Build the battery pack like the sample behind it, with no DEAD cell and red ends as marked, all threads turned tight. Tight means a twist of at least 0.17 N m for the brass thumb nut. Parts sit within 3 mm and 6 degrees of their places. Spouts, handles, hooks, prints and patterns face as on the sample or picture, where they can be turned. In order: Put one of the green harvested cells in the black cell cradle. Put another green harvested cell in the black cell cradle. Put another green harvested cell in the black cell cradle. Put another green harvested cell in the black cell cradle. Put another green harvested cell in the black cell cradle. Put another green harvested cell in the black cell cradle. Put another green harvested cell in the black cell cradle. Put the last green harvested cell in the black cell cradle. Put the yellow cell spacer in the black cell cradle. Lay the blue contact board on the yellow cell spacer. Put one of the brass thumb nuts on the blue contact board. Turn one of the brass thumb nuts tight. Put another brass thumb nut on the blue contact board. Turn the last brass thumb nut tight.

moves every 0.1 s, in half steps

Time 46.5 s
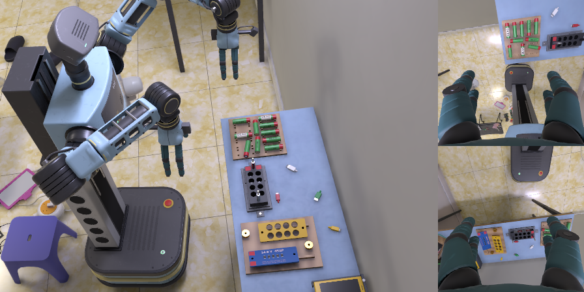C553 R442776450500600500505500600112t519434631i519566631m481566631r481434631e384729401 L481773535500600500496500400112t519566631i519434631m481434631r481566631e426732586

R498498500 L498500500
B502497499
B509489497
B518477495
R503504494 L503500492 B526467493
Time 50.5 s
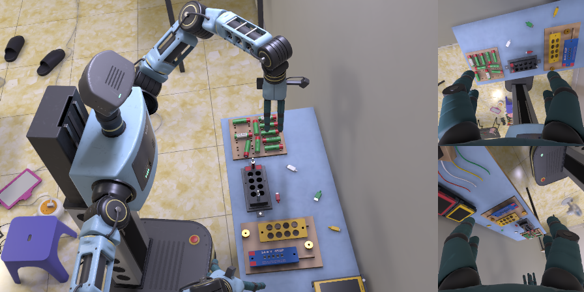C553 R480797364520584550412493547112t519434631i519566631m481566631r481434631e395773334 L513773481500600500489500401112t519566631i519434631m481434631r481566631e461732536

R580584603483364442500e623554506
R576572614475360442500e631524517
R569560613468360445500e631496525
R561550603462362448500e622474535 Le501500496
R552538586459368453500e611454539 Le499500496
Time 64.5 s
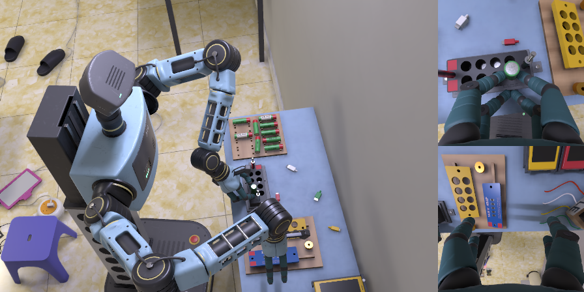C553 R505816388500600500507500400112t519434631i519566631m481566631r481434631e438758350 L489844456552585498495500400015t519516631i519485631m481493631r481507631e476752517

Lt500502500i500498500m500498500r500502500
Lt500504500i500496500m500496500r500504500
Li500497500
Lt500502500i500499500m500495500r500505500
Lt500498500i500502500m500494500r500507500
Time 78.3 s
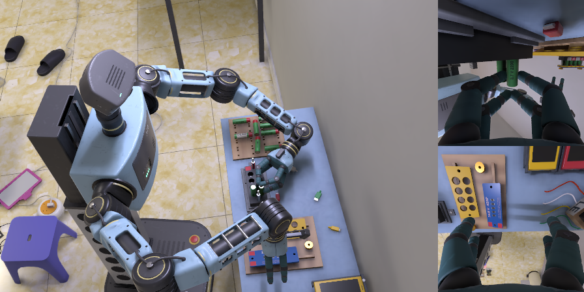C553 R505816388500600500507500400112t519434631i519566631m481566631r481434631e438758350 L501835457436516425576499435014t519517631i519487630m481494630r481506630e473803537

hold
hold
Lt500497499i500504498m500504498r500496498
Lt500501500i500501500m500499500r500499500
Lt500502500i500498500m500498500r500502500
Lt500502500i500498500m500498500r500502500
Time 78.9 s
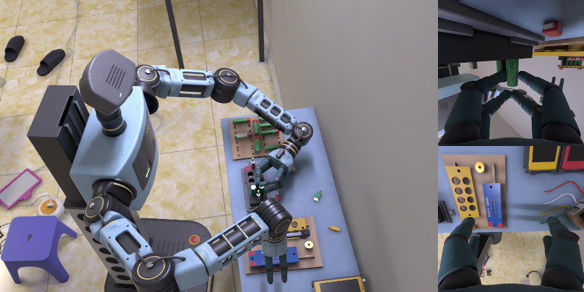C553 R505816388500600500507500400112t519434631i519566631m481566631r481434631e438758350 L501834457436516425576499435015t519518631i519486630m481493631r481507630e473803537

hold
hold
Lt500499500i500501500m500493500r500507500
Lt500497500i500500501m500492500r500508500
hold
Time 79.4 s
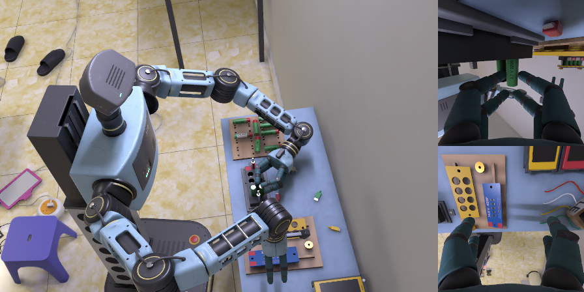C553 R505816388500600500507500400112t519434631i519566631m481566631r481434631e438758350 L501834457436516425576499435017t519518631i519485630m481488631r481512630e473803537

Lt500498500
Li500499500
hold
hold
L498494500
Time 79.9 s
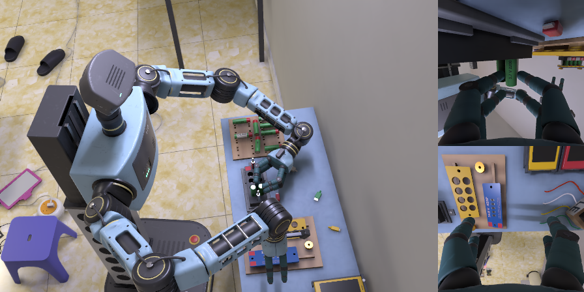C553 R505816388500600500507500400112t519434631i519566631m481566631r481434631e438758350 L501834457436516425576499435017t519517631i519483631m481484631r481516630e473803537

L498486500i500501500r500500501
L496474503
L497462505502498500500
L497448517508494499500
L496440533513488496500
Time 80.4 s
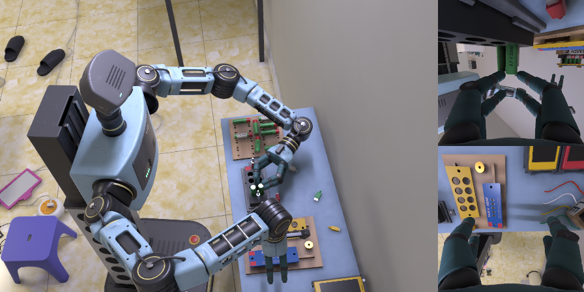C553 R505816388500600500507500400112t519434631i519566631m481566631r481434631e438758350 L501829458437518424577500436017t519517631i519484631m481484631r481516631e473800540

L495442562523480492500
L493452587531474490500
L492470611539468489500
L493486627545464488500
L492504636547460487500
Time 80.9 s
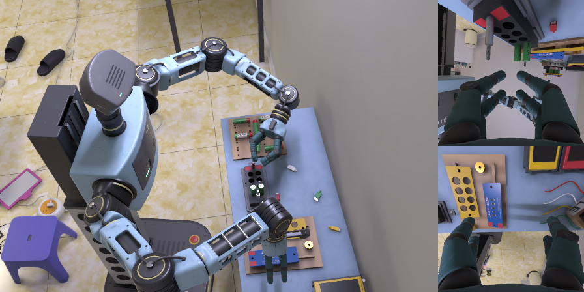C553 R505816388500600500507500400112t519434631i519566631m481566631r481434631e438758350 L500822476455540420588507454016t519516631i519484631m481484631r481516631e465790562

L493518638548460487500
L492532636548460487500i500499500
L493544629548460487500
L496552614547464487500
L497554596541468489500
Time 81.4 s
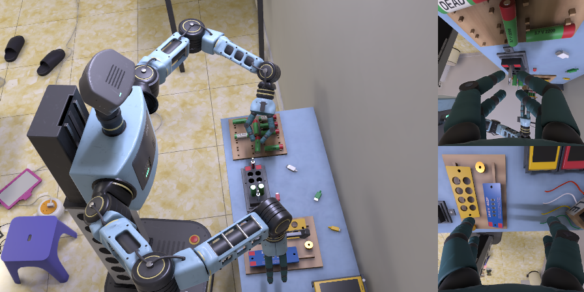C553 R505816388500600500507500400112t519434631i519566631m481566631r481434631e438758350 L500830501480567428598509482017t519516631i519483631m481484631r481516631e447783579

L496548570533476490500
L496538545523482494500
L496524525
L498512511
hold
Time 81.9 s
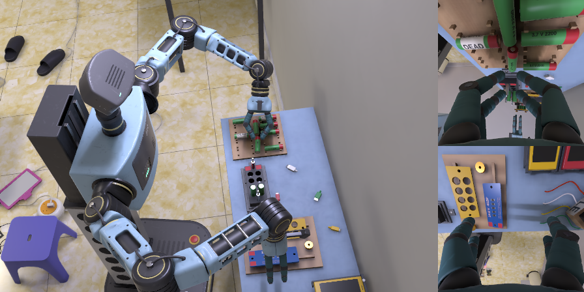C553 R505816388500600500507500400112t519434631i519566631m481566631r481434631e438758351 L500836509489576436599508493017t519516631i519483631m481484631r481516631e441781582

hold
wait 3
L498508500
L498518498
L496532499
L496542499502500498500
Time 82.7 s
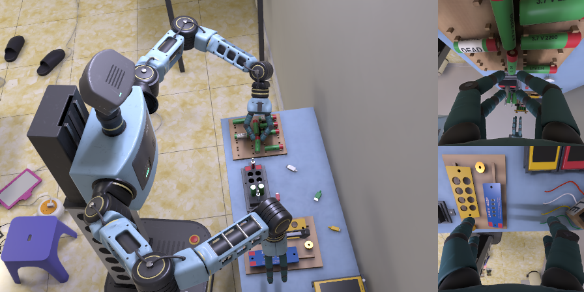C553 R505816388500600500507500400112t519434631i519566631m481566631r481434631e438758350 L500839509489576436599508493017t519516631i519483631m481484631r481516631e441782582

L496542499
L498536500
L498528500
L498518500
hold
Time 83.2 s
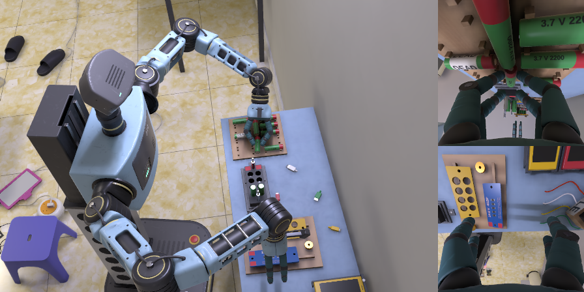C553 R505816388500600500507500400112t519434631i519566631m481566631r481434631e438758350 L500845509490577437599507493017t519516631i519483631m481484631r481516631e442783582

Li500501500
L498504498t500501501
Lt500502501
hold
hold
Lt500501501m500504501r500494500
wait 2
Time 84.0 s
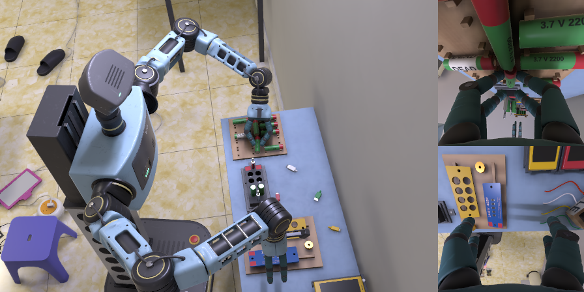C553 R505816388500600500507500400112t519434631i519566631m481566631r481434631e438758351 L500846509491577437600506493016t518515631i519483631m481486631r481513631e442783582

Lm500506500r500494500
Li500501500m500506500r500494500
Lm500506500r500494500
Lt501500500m500504499r500497499
Lt501493498i500512496m500510495r500490495
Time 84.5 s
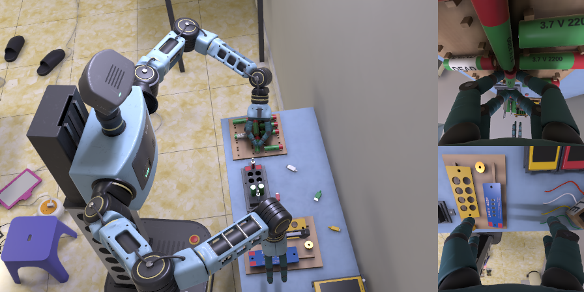C553 R505816388500600500507500400112t519434631i519566631m481566631r481434631e438758351 L500846509491577437600506493016t518515631i519482632m481492632r481506632e442783582

Lt501487494i500523490m500520488r500480488
Lt500482492i500530485m500526483r500474483
L496500499i500527485
L496494499t500483492i500527485
L496484499500502500500
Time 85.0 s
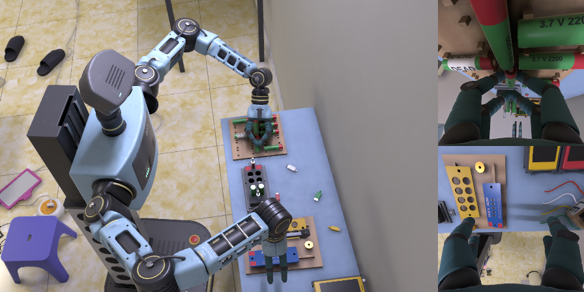C553 R505816388500600500507500400112t519434631i519566631m481566631r481434631e438758350 L500846509490577437600506493012t518513630i519485631m481494630r481505630e442783582

L496470499499506496500t500485493i500523488m500521487r500478486
L493456497500512488500t500491497i500515494m500514493r500486493
L491446496500522476500t500493498i500512496m500510495r500489495
L488440490498534466500
L485440484498546456500i500513495r500489494
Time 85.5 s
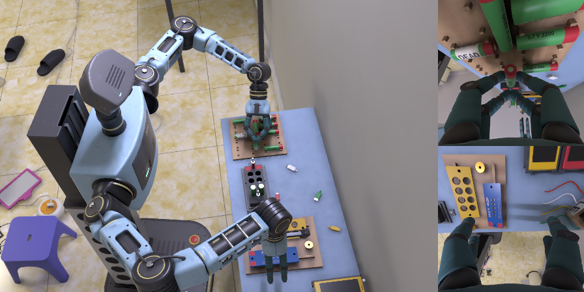C553 R505816388500600500507500400112t519434631i519566631m481566631r481434631e438758350 L499838508492578437598496483013t518514630i519485631m481494630r481505631e440782583

L482442479499554447500
L481446473498558443500
L480452467497560442500t500490496i500516493m500514492r500486492
L479456463497560442500t500488495i500519492m500517491r500483491
L481462461497560442500t500486494i500521490m500519489r500481489
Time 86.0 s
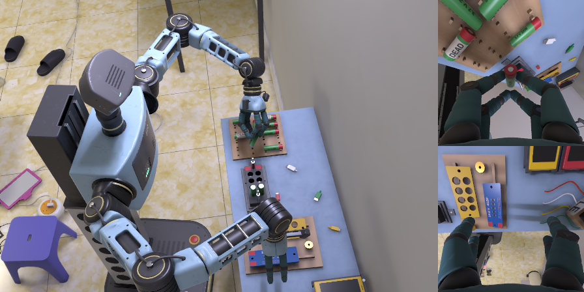C553 R505816388500600500507500400112t519434631i519566631m481566631r481434631e438758351 L496829504497579439581466452013t518514630i519485631m481494630r481505630e437780584

L480466459497560442500t500485493i500524488m500522487r500479487
L482470457497560442500t500483492i500527486m500524485r500476485
Re502502502 L482474455497560442500i500528485m500525484r500475484e506492499
L483478452497560442500
L485482452497558442500
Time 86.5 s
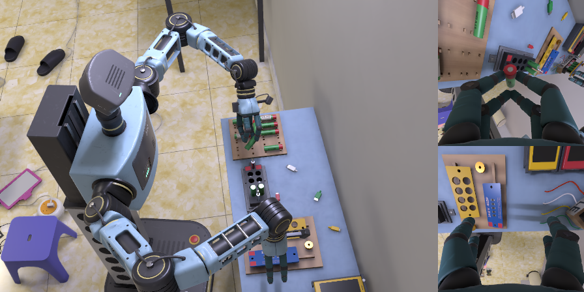C553 R505816388500600500507500400112t519434631i519566631m481566631r481434631e438758351 L493823496503578438537441428012t518513630i519485631m481494630r481504630e438779584

L485484452497558440500
L487488450497560440500
L489492449497560440500
L490496447497560442500
L493500448497558442500
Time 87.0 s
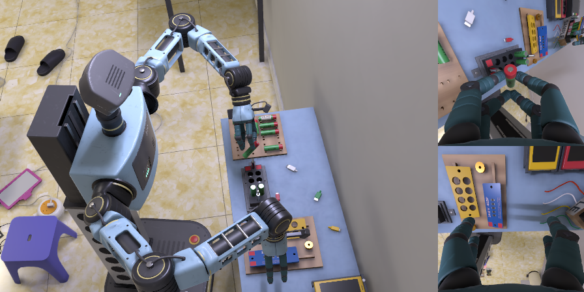C553 R505816388500600500507500400112t519434631i519566631m481566631r481434631e438758351 L491820485508575434476437426012t518513630i519485631m481494630r481504630e441779583

L494504446497558442500
L496508446497560440500
L496514446497560440500
L499520447497560442500
L499528451497558442500e535512477
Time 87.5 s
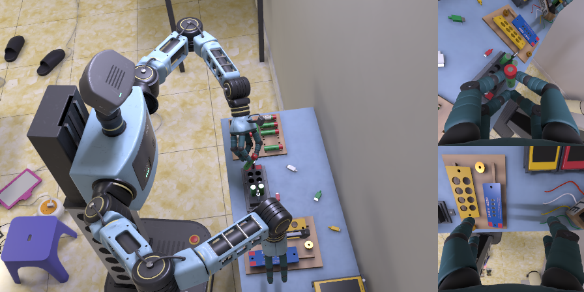C553 R505816388500600500507500400112t519434631i519566631m481566631r481434631e438758351 L491822475510570430432453443012t518513630i519485631m481494630r481504630e447782579

L502536457497558442500e531518478
L503542463497558442500e529518479
L505548471498554443500e523528480
L504550479499548449500e518524485
L503542485499538460500e512524488
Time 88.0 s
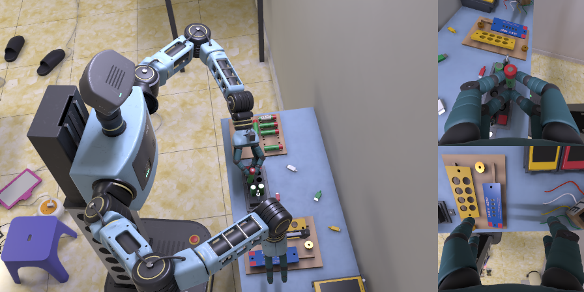C553 R505816388500600500507500400112t519434631i519566631m481566631r481434631e438758350 L492830467508566425403488479012t518513630i519485631m481494630r481504630e452786575

L503532493499528472500e508516490
L502522498
Lt500489495i501521490m500518490r500482490
Lt500494498i501513495m500511495r500490495
Li501513495
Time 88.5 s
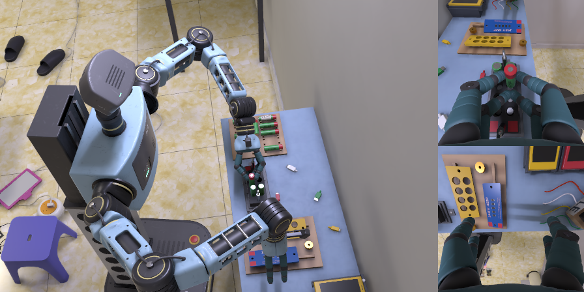C553 R505816388500600500507500400112t519434631i519566631m481566631r481434631e438758350 L493835466506564424400500492012t518514630i519485631m481494630r481505630e453788574

Li501513495
Lt500492498i501513495
hold
hold
L498500500500500498500t500494498i501511496m500509496r500491496
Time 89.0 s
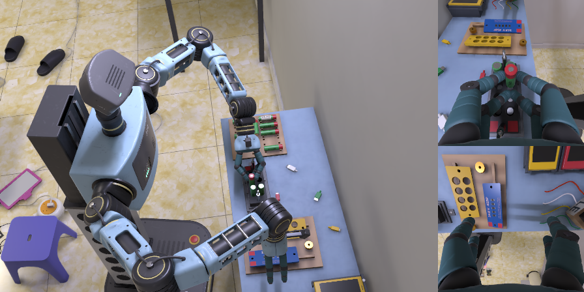C553 R505816388500600500507500400112t519434631i519566631m481566631r481434631e438758350 L493835466506565424400500491013t518514631i519485631m481494630r481505630e453788574

L498504500t500495498i501509497m500507497r500493497
L498508502t500496498i501507497m500506497r500494497
L498512502t500497499i501506498m500505498r500495498
L498514502i501506498m500504498
L498514500i501506498r500496498
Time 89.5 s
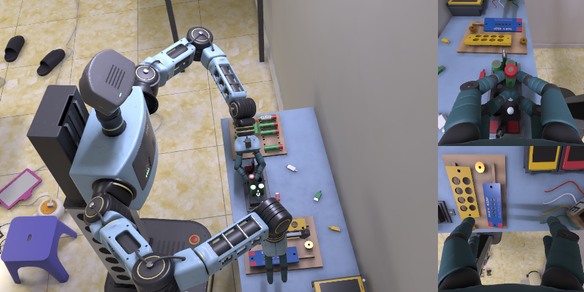C553 R505816388500600500507500400112t519434631i519566631m481566631r481434631e438758350 L493837466507564424400500491014t518515631i519484631m481493631r481506631e452788574

L498512500504500499500i501505498
L498510500514500499500i501505498m500504498
L498506500527502501500i501505499
L498504500539500503500i501505499
L498502500547500504500i501505499
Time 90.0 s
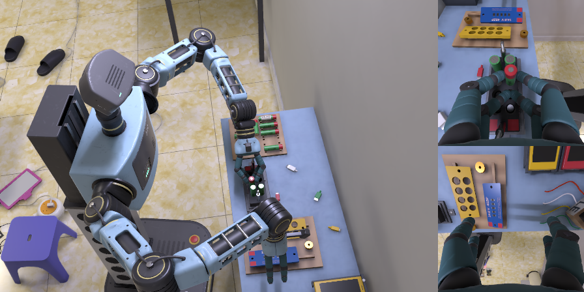C553 R505816388500600500507500400112t519434631i519566631m481566631r481434631e438758350 L492839466506570429400501492014t518515631i519484631m481493630r481506630e456788572

L500502500552500505500i501506498
L500500500549500503500i501507497m500505498r500495498
L500500500543500502500t500496499i501508497m500506498r500494498
L500500500531498501500t500495498i501508497m500507497r500493497
L498500500518498501500t500497499i501505499m500504499r500497499
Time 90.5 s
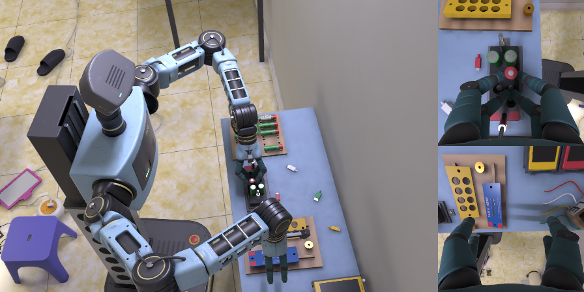C553 R505816388500600500507500400112t519434631i519566631m481566631r481434631e438758350 L493840467504590456400500492014t518515631i519484631m481493630r481505631e465784563

Li501504499
Li501505498
L498500502502500500500i501505498
hold
hold
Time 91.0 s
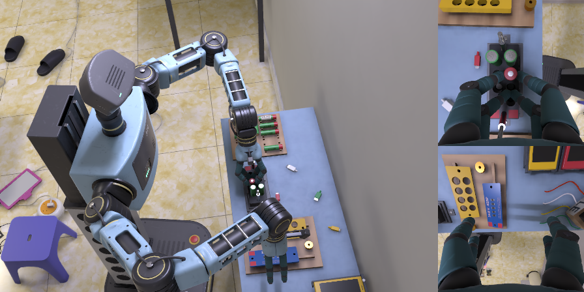C553 R505816388500600500507500400112t519434631i519566631m481566631r481434631e438758350 L493840467504591459400501492014t518515631i519484631m481493631r481506631e466783562

Lt500499499i501503499m500502499r500498499
Lt500501500i500501500m500499500r500499500
L498498500t500502500i500498500m500498500r500502500
Lt500503500i500496500m500496500r500504500
Lm500497500
Lt500501500i500498500m500494500r500506500
Lt500499500i500502500m500494500r500508500
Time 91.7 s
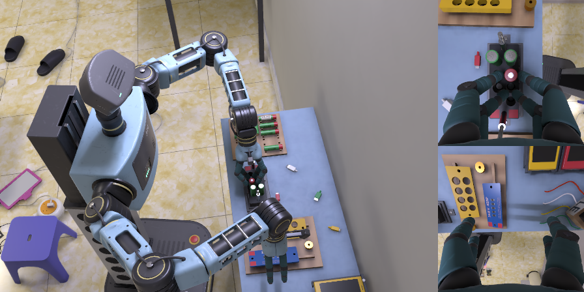C553 R505816388500600500507500400112t519434631i519566631m481566631r481434631e438758350 L493840467504591460400501492021t518518631i519480631m481489631r481510631e466783562

hold
hold
hold
L498494500
L498488500
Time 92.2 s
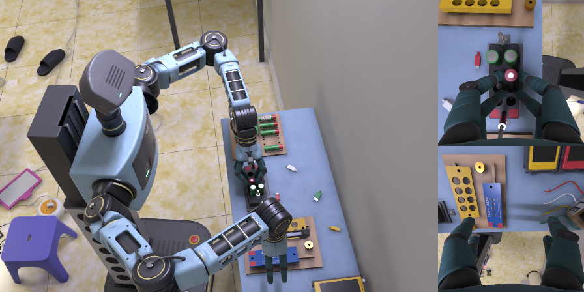C553 R505816388500600500507500400112t519434631i519566631m481566631r481434631e438758350 L493840467504591460400501492018t518517631i519483631m481484631r481517631e466783562

L498474500
L496462503500498502500
L494444511500490502500
L490430524503478504500
L482426548505462507500e474462535
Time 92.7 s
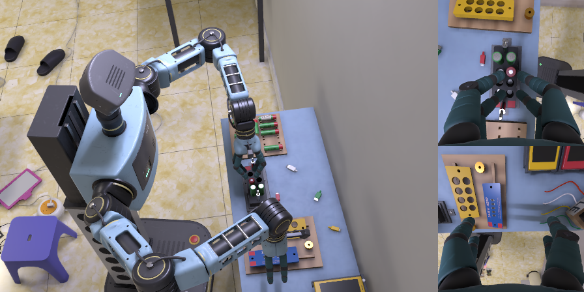C553 R505816388500600500507500400112t519434631i519566631m481566631r481434631e438758350 L492831469505592460401499485018t518517631i519483631m481484631r481517631e465780563

L479430573508448511500e458460546
L471446599510436512500
L469466618513428514500
L465486630513424514500
L464502637513422516500
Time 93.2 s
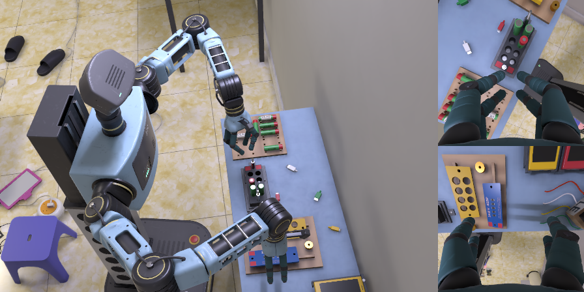C553 R505816388500600500507500400112t519434631i519566631m481566631r481434631e438758350 L488823487513594469414495449018t518517631i519483631m481484631r481517631e453775575

L466514636513420516500
L468524634513420516500
L469534632513420516500
L469542630515420516500
L470550625515420516500
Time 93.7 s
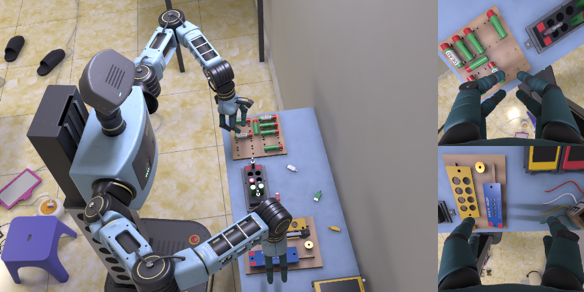C553 R505816388500600500507500400112t519434631i519566631m481566631r481434631e438758351 L482827513515598484452493412017t518517631i519483631m481484631r481517631e432776586

L473556621515420516500
L477560606513426514500
L482560589512434512500
L488552565510450510500
L490542545507464507500
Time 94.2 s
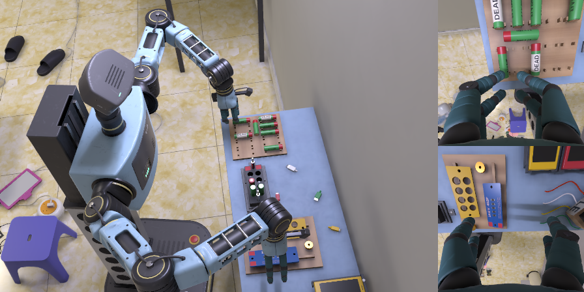C553 R505816388500600500507500400112t519434631i519566631m481566631r481434631e438758351 L478838532511599498498498400017t518517631i519483631m481484631r481517631e419777589

hold
L496512511502490502500
L497504505
hold
hold
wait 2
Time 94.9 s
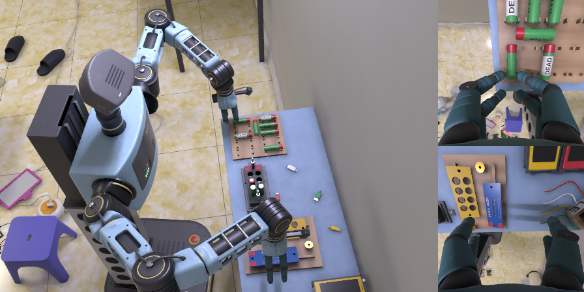C553 R505816388500600500507500400112t519434631i519566631m481566631r481434631e438758351 L478841536509600500507500400017t518517631i519483631m481484631r481517631e418777589

L498512498500498500500
L497524496500498502500
L495536497
L498540498
L496536499
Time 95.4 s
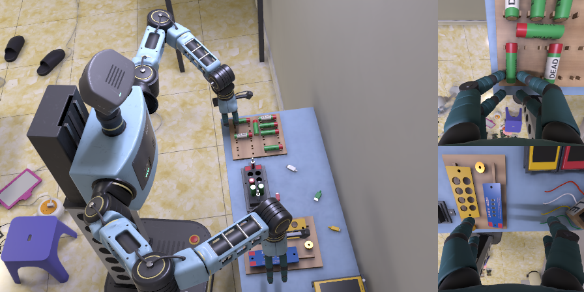C553 R505816388500600500507500400112t519434631i519566631m481566631r481434631e438758351 L477847535508600501508500400017t518517631i519483631m481484631r481517631e420778588

L498526498
L498514498
hold
hold
hold
Lt501496500i500505500m500505500r500495500
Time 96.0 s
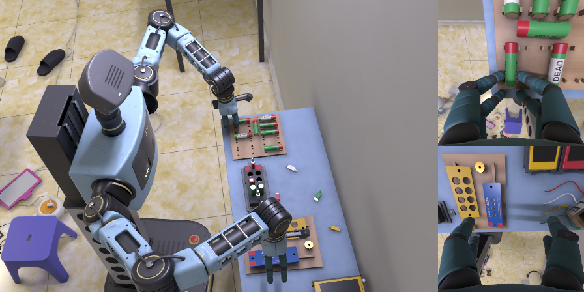C553 R505816388500600500507500400112t519434631i519566631m481566631r481434631e438758351 L477849535508600501508500400017t518516631i519483631m481484631r481517631e420778588

hold
Lt500496500m500505500
Lt500501500i500500499m500505500r500495500
L498506500m500505500r500495500
Lm500505500
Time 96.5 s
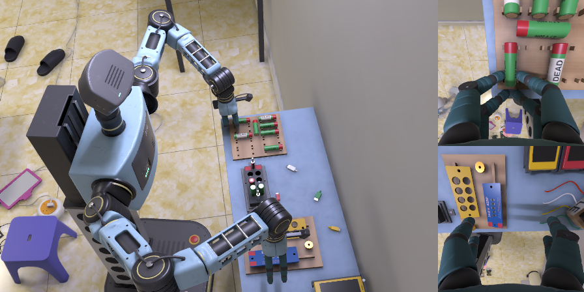C553 R505816388500600500507500400112t519434631i519566631m481566631r481434631e438758351 L477849535508600501508500400016t519515631i519483631m481491631r481509631e421778588

Lm500505500r500495500
Li500499501m500504500r500495500
Lt500495498i500509497m500509495r500491495
Lt500488495i500520492m500519489r500481489
Lt500482492i500528487m500526483r500474483
L498498500i500525487r500475484
L498488498i500525488
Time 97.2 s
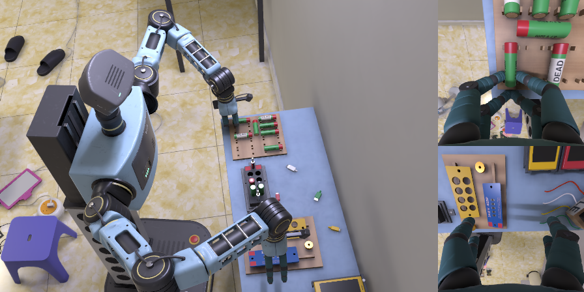C553 R505816388500600500507500400112t519434631i519566631m481566631r481434631e438758351 L477849535508600501508500400012t519513630i519485630m481495630r481505630e420778588

L500468498497496505500
L501444494494494511500
L503414485488488523500
L509392470480482534500
L513374451472476548500
